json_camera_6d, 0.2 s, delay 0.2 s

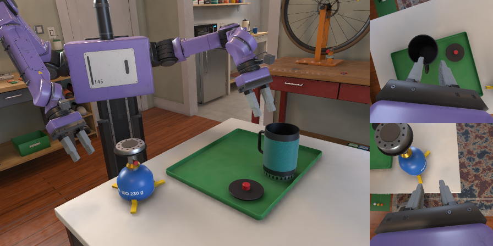R -305 90 815, 53 85 -4, -58 33 -74, 40. L 241 -39 829, 33 94 -2, -91 32 -26, 40. Camera 506, -6 -93 -37
{"right": {"position": [-0.305, 0.090, 0.815], "rotation": [0.620, -0.413, -0.667, -0.581, 0.329, -0.744], "gripper": 0.040}, "left": {"position": [0.241, -0.039, 0.829], "rotation": [0.244, -0.103, -0.964, -0.911, 0.316, -0.264], "gripper": 0.040}}

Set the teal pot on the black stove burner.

{"right": {"position": [-0.305, 0.090, 0.815], "rotation": [0.619, -0.413, -0.668, -0.582, 0.329, -0.744], "gripper": 0.040}, "left": {"position": [0.305, -0.042, 0.842], "rotation": [0.477, -0.246, -0.844, -0.799, 0.278, -0.533], "gripper": 0.040}}
